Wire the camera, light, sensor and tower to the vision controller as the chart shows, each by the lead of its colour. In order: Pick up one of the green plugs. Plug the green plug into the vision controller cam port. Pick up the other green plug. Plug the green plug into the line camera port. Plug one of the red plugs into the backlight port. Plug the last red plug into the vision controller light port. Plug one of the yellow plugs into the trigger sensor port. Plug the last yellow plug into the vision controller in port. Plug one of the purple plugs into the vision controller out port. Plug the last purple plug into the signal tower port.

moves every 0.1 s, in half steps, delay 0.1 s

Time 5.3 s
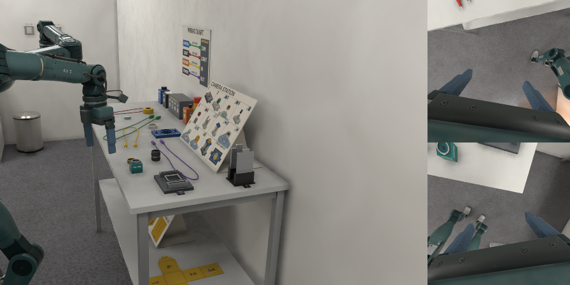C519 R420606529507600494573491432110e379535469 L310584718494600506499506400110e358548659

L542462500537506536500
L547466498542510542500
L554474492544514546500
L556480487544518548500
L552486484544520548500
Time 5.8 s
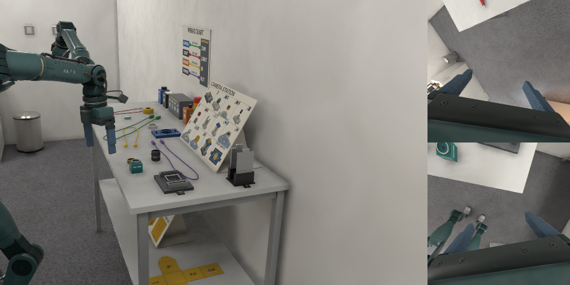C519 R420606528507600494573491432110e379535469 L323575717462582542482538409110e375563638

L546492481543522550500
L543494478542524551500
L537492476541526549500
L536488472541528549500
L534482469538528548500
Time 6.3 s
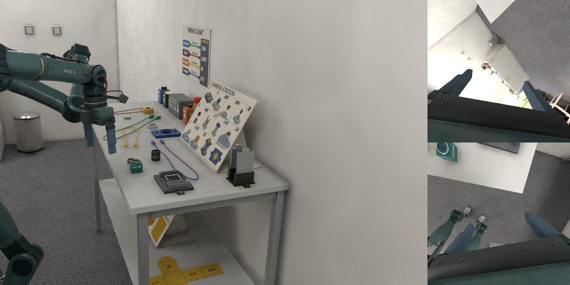C519 R421606528507600494573491432110e379535469 L335573711448536578442552437110e374596612

L535476466540528548500e417604442
L540466463542528547500
L546458461542528547500
L555452457542530547500
L561448451544530546500
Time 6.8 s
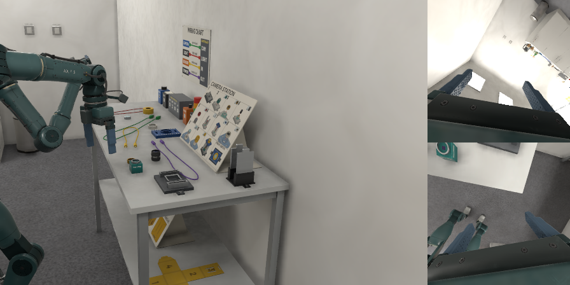C519 R420606528507600494573491432110e379535469 L347564701467484593410536474110e353622596

L570446443545530543500
L580446434546532542500
L588448424547532540500
L593452417547532540500e417526543
L598458408547534540500e420520560
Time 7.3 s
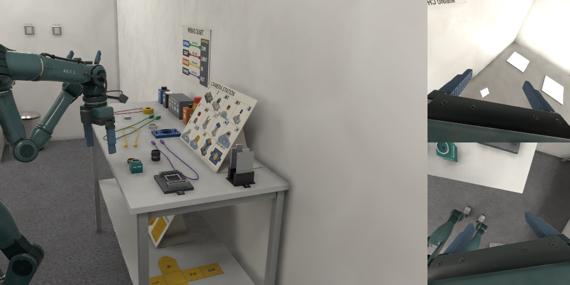C519 R420606528507600494573491432110e379535469 L368551683508441581401501510110e330633595

L599464401548534537500
L599472392548534537500
L600480387547534535500
L595490383548532533500
L592500380548532533500
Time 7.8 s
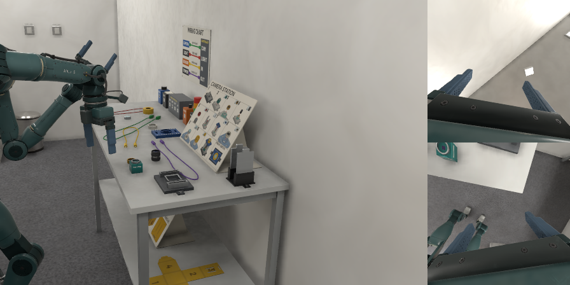C519 R420606528507600494573491432110e379535469 L394544655551425541414459531110e315636610

L585508376548532533500
L581516371548532533500
L577526371550532532500
L570534372551530534500e536490516
L562542374553530533500e541488521
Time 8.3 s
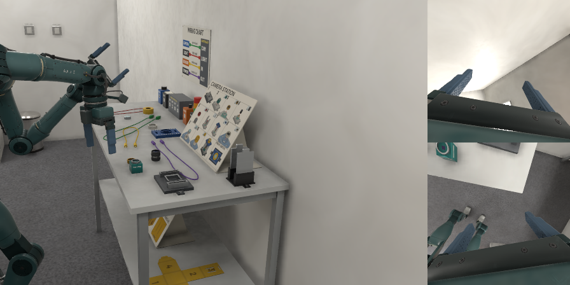C519 R420606528507600494573491432110e379535469 L416549621577437491441423525110e316634620

L557550376555530532500e545482534
L549558384557530533500
L543562394557528533500
L534564402556526531500
L528566414556524531500
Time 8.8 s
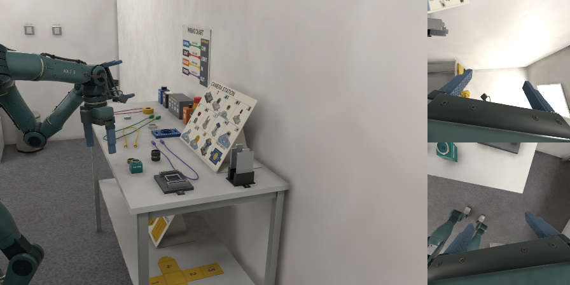C519 R420606528507600494573491432110e379535469 L429565589582479447471405493110e328629628

L521564426559522532500
L514558440556522531500
L506548455551520529500
L499540465546518527500
L491530471539516526500
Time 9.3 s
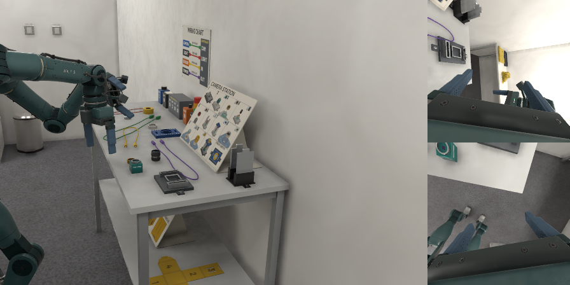C519 R420606528507600494573491432110e379535469 L432581573569531434491413451110e345616638

L485522476533514522500
L482514480525512519500
L482508484519512517500
L485504487515510513500
L489502492511506508500
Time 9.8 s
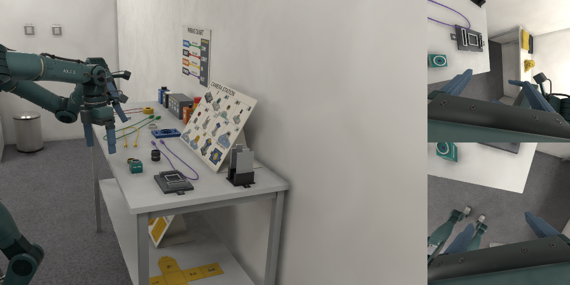C519 R420606528507600494573491432110e379535469 L428586567553558438499427431110e357605639

hold
hold
L500500500
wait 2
B500501500
B500503501
B501506502
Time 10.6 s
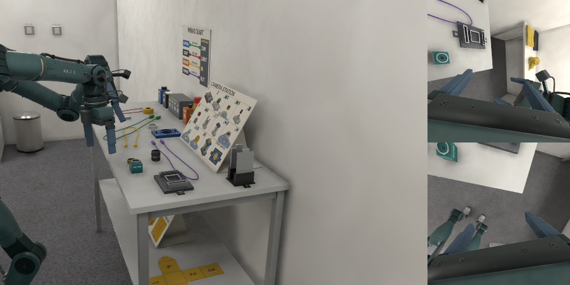C519 R420606528507600494573491432110e379535469 L427586567550562439500430429110e359603638

B501508503
R501500502 B502510503
B502511504
B502513504
B502516505
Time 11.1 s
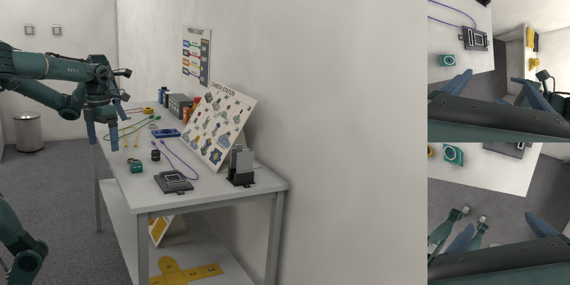C519 R421606534507600494573491433110e380535475 L427586572551561440501430429110e359603643

B502518506
B502520507
B503521507
B503523507
B503524508
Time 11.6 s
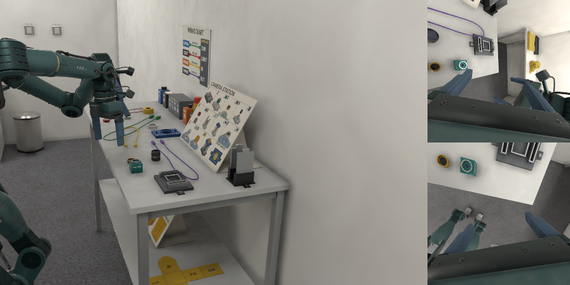C519 R423606547507600494575491434110e383535486 L428586585552561441502430429110e358603654

B503526509
B504528509
B504530509
B504531510
B504532511
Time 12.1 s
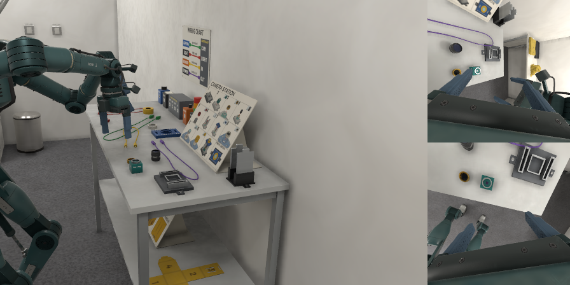C519 R424606565507600495577491437110e386535503 L428586603554561442505430429110e356603670

B505534511
B505535511
B505536512
B504537512
B504538512
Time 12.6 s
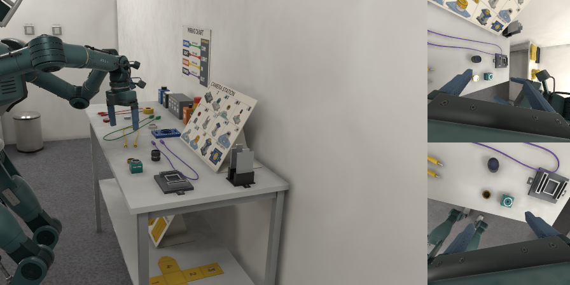C519 R426606589507600495580491440110e390535525 L428586627556561445508430429110e353603691

B505539513
B505539513
B505540513
B505540513
B506541513
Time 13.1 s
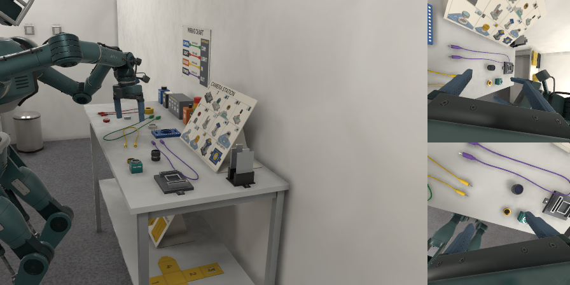C519 R426606616507600495582491444110e393535551 L426586654559561447511430430110e348603715

B506541514
B505542514
B505542514
B505542513
B505541513
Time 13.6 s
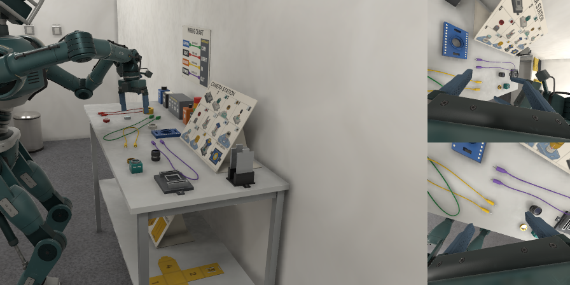C519 R424606644508600496585491448110e395535578 L423586683561561450514430431110e342603739

B505541513
B506541514
B506540513
B505540513
B505540513
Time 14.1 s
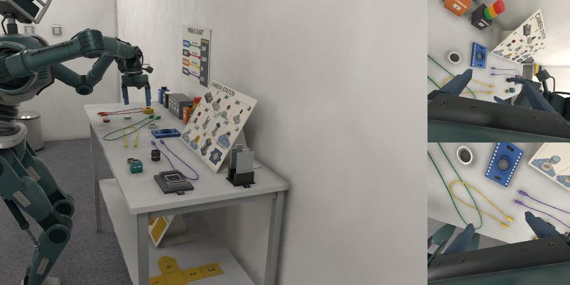C519 R422606673508600496587491452110e396535605 L418586711564561454518429431110e335603763

B505539513
B505537512
B504537512
B504536512
B504535511
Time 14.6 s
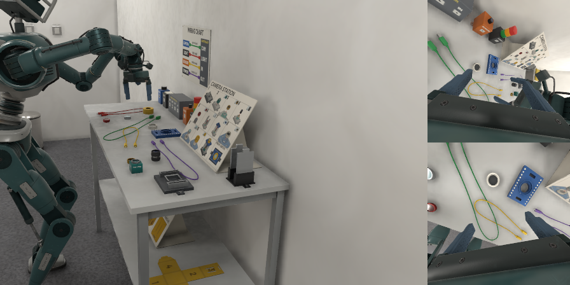C519 R418606699508600496590491456110e396535630 L413586737566562457521430432110e327603786

B505534511
B505532511
B504531510
B504529509
B503528509
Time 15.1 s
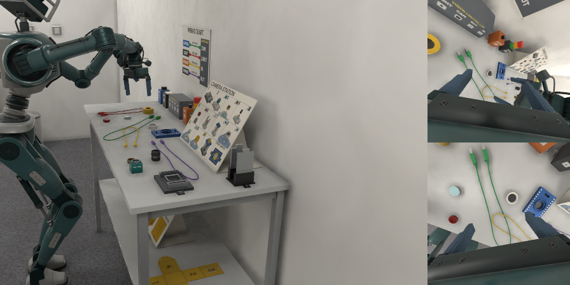C519 R414606722508600497591491460110e394535652 L407586760568561459524430433110e320603804

B503526509
B503525508
B504523507
B503521507
B503519507
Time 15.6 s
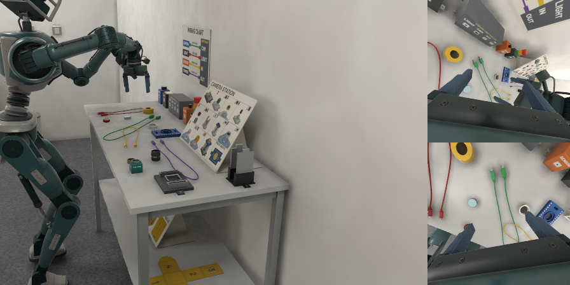C519 R410606739508600497592491463110e392535669 L402586777569561461526430434110e313603819

B502518506
B502516505
B502513504
B502511504
B501509503
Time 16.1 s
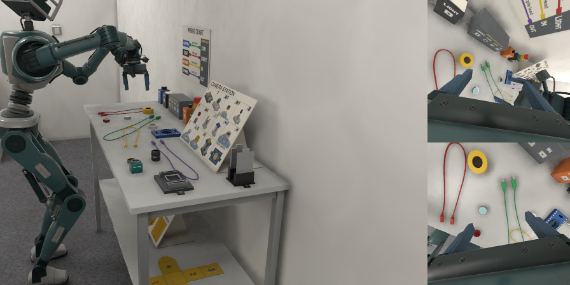C519 R407606751508600497593491465110e391535680 L398586788570561463527429434110e309603828

B501508502
B501506502
hold
hold
hold
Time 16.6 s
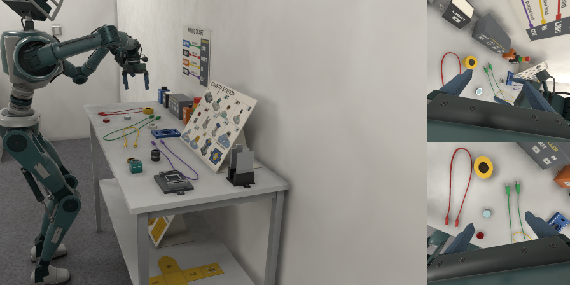C519 R406606755508600497594491466110e390535684 L397586793570561463528429435110e307603832

hold
hold
R519514507503500501460
R536530512504500503460
R552546517506500504460
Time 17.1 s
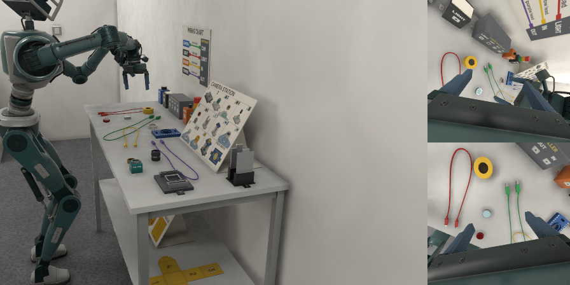C519 R407607755508600498594492466106e391536684 L397586792570561463528430435110e307603832

R562550524508500503460
R572546526508502503460
R574540525508502503460e499544540
R566540522508502503460
R553540519507500501460
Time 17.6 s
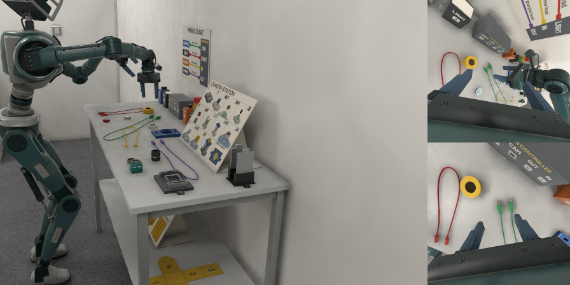C519 R424619761504600504593497464061e392548692 L397586792570561464528430435110e307603832

R538540515
R527538510504500500500
R519530507
R512520503
R505510502
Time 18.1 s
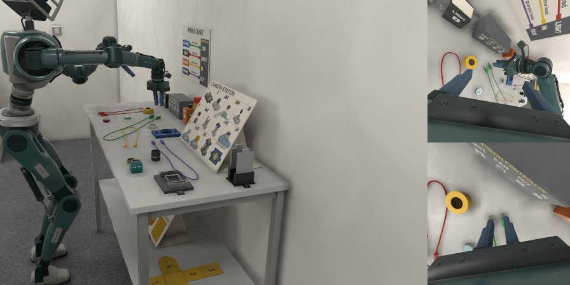C519 R433629764503600508593500464021e390558699 L397586792570561463528430435110e307603832

hold
hold
hold
R503524496500502500500
R505550491
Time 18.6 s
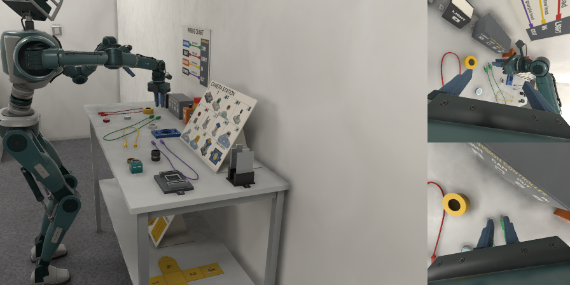C519 R434630764503600508593500464021e390559700 L397586792570561463528430435110e307603832

R502558490
R502548495
R501536497
R500526500
R502514499
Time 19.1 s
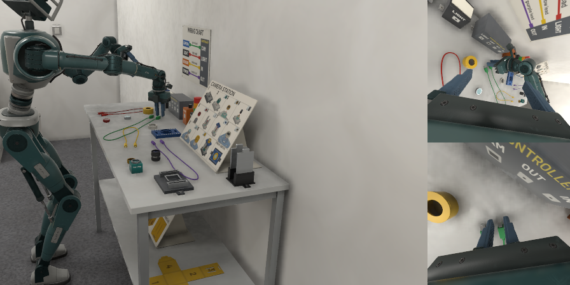C519 R435643763503600508593500464021e389567701 L397586792570561463528430435110e307603832

hold
hold
R500498500500502500478
hold
R500500500500500500500
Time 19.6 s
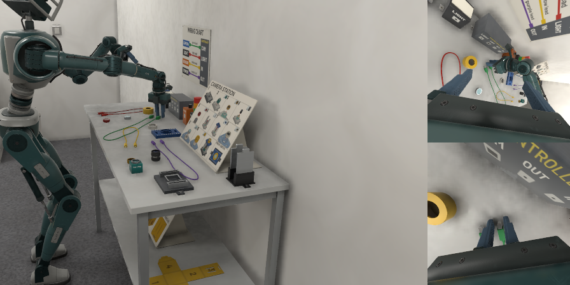C519 R435644763503600508593500463016e389568701 L397586792570561463528430435110e307603832

hold
hold
hold
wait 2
R500476500e504480494 L510500475500500500460
R499448498501502502500e507458488 L522500448500500500460
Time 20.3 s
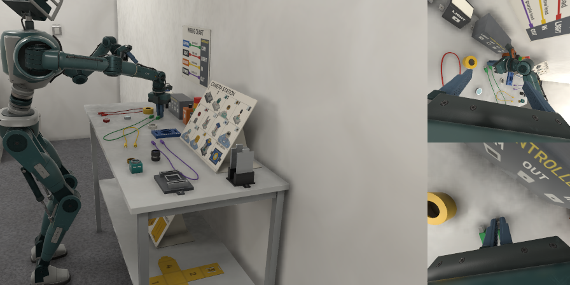C519 R434644763503600508593500463007e389568701 L397586792570561464528430435109e307603832

R497420493503508507500 L532500421500500500460
R491408486506512513500 L536498408500500500460
R486402480509520520500 L541500399500500500460
R483404473513530527500 L541500399500500500460
R480432467517536532500 L536498408499500498460
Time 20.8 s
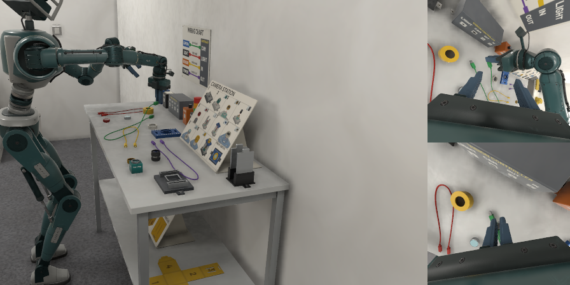C519 R433621760494599514587512452007e392556693 L407586770570562464528430435064e320602822

R479462465522538534500e513492423 L531498419
R480478467526538532500e510506413 L527500434
R483474468528538531500e503508408 L522500448
R484460470528538527500e497504404 L514498460
R485446472528534522500 L511500471
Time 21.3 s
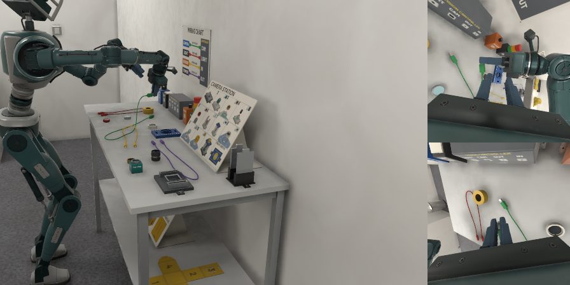C519 R428611751477589540558546433007e395554672 L414586751570561464528429435029e331600809

R488442475526530519500 L507496486
R490452478523526516500
R492460484519520511500
R494468487515516508500
R498476490511512506500
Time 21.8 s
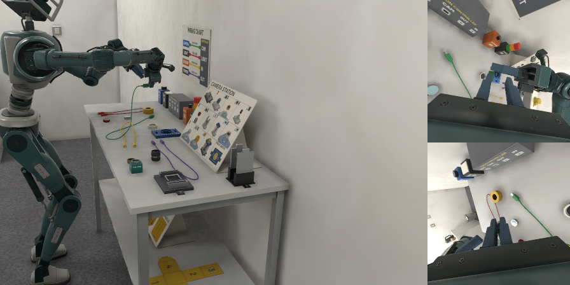C519 R425598745478575563533566433007e392555652 L415586749570561463527429435029e333600806

R498482492509510505500
R498490496
hold
hold
hold
hold
